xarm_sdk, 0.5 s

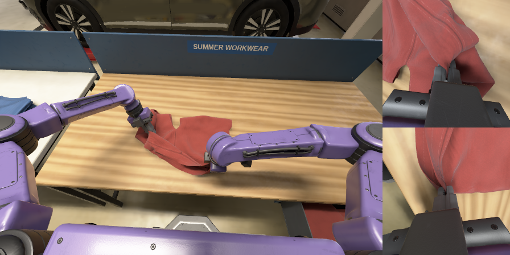R 365 -77 893, 20 -1 -98, 98 -2 20, 4. L 515 209 866, -23 -39 -89, -18 92 -35, 7. Base. Head 3 54. Camera 123 3 1471, 58 3 -81, 5 -100 0
right.set_servo_cartesian([364.5, -77.0, 892.8, 168.7, 0.6, 88.8])
right.set_gripper_position(34)
left.set_servo_cartesian([515.4, 209.1, 866.1, -158.6, -16.0, -175.2])
left.set_gripper_position(63)
base.move(0.0, 0.0, 0.0)
head.move(2.9, 54.4)

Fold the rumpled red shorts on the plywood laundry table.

right.set_servo_cartesian([364.3, -77.0, 892.8, 168.7, 0.7, 88.8])
right.set_gripper_position(13)
left.set_servo_cartesian([517.0, 209.3, 865.9, -158.7, -16.1, -175.2])
left.set_gripper_position(317)
base.move(-0.1, 0.0, 0.0)
